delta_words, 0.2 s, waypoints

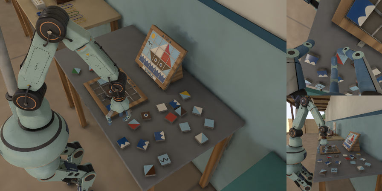R -106 1009 762, -1 100 -1, 83 1 55, 49, tips 0 -64 147, 15 9 146, -15 9 147. Base. Camera 1074, 1 74 67, 100 -1 0

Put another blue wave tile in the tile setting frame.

R right 18 down 3 near 50 tipaway 0 open 1t500500500i500500500m500500500 B500500500
